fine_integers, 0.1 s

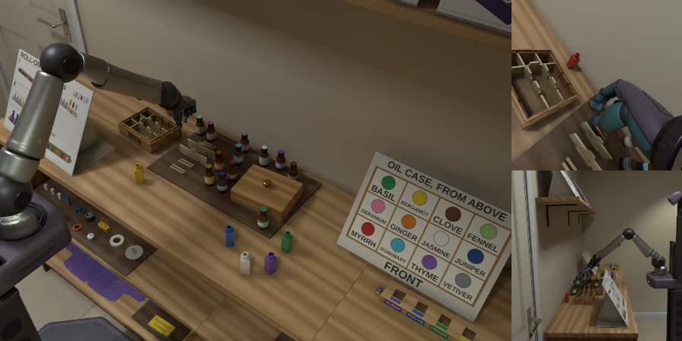R 700 19 115, 9 2 -100, 91 41 9, 12, tips 15 34 124, 23 60 126, 6 61 125, -10 40 66, -22 39 60. Base. Camera -330 -1042 1207, 60 43 -67, 59 -80 2
70030,1911,11526,16697,25826,937,1181,1453,3358,12415,2338,6027,12554,628,6051,12534,-1021,4024,6566,-2151,3870,5967,0,0,0

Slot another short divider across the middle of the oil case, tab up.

70442,-2023,12049,19400,24045,782,1187,1461,3377,12423,2324,5997,12542,626,6058,12532,-1028,4017,6530,-2117,3876,5974,2,14,0
